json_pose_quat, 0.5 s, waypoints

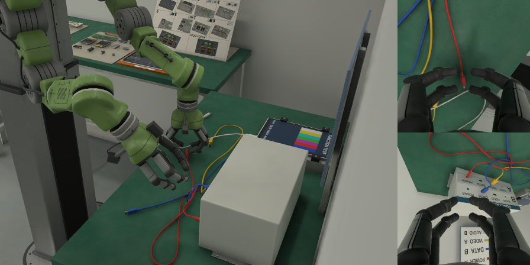R 539 -302 191, 62 25 -74, -37 93 0, 19, tips 18 -18 146, 18 17 146, -18 18 147, -18 -18 146. L 421 1 32, 0 0 -100, -94 -34 0, 21, tips 18 18 131, 18 -18 130, -18 -18 130, -18 18 131. Base. Camera 859 -959 769, -32 78 -54, 91 40 3
{"right": {"position": [0.539, -0.302, 0.191], "rotation": [0.351, -0.178, 0.917, 0.069], "gripper": 0.019, "thumb": [0.018, -0.018, 0.146], "index": [0.018, 0.017, 0.146], "middle": [-0.018, 0.018, 0.147], "ring": [-0.018, -0.018, 0.146]}, "left": {"position": [0.421, 0.001, 0.032], "rotation": [0.000, 0.819, -0.574, 0.002], "gripper": 0.021, "thumb": [0.018, 0.018, 0.131], "index": [0.018, -0.018, 0.130], "middle": [-0.018, -0.018, 0.130], "ring": [-0.018, 0.018, 0.131]}, "base": [0.000, 0.000, 0.000]}

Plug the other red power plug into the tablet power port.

{"right": {"position": [0.540, -0.302, 0.191], "gripper": 0.020, "index": [0.018, 0.018, 0.147]}, "left": {"position": [0.426, 0.003, 0.002], "rotation": [0.001, 0.866, -0.500, 0.003], "gripper": 0.020, "index": [0.018, -0.017, 0.130], "middle": [-0.018, -0.017, 0.130], "ring": [-0.018, 0.016, 0.130]}}
